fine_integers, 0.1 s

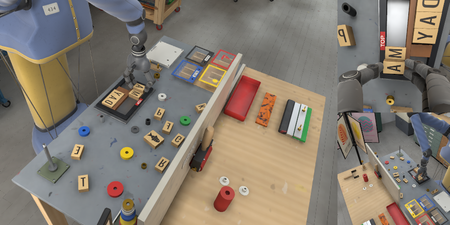R 587 37 55, 6 1 -100, -99 -11 -7, 51, tips 0 -37 176, 15 37 178, -15 37 178. Base. Camera 1172 -743 938, -32 60 -73, 82 56 11
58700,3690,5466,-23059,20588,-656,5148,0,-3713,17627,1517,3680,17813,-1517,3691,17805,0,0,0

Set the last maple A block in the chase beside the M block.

58578,3635,5158,-23055,20584,-667,3662,0,-2864,17426,1517,3061,17645,-1517,3012,17663,-2,-2,2
